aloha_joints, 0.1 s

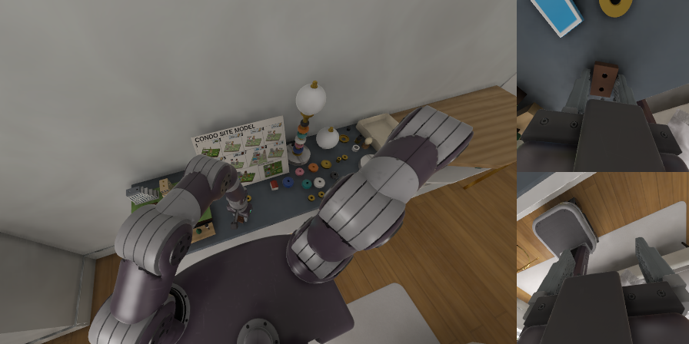R joints 69 8 55 118 -15 -1 -38, 139 -389 139, 1 -1 -100, -26 -97 0, 94. L joints -42 52 40 75 0 12 2, 346 -66 14, 1 -1 -100, -63 -78 0, 38. Torso joints 771. Base. Camera 8 -26 874, 52 -19 -83, -34 -94 0
[-0.725, 0.903, 0.696, 1.311, 0.006, 0.216, 0.038, 0.41, 1.200, 0.135, 0.954, 2.057, -0.270, -0.014, -0.672, 1.00, 0.771, 0.000, 0.000, 0.000]

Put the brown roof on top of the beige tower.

[-0.727, 0.903, 0.695, 1.311, 0.004, 0.218, 0.050, 0.00, 1.200, 0.135, 0.954, 2.057, -0.270, -0.014, -0.672, 1.00, 0.771, 0.000, 0.000, 0.000]
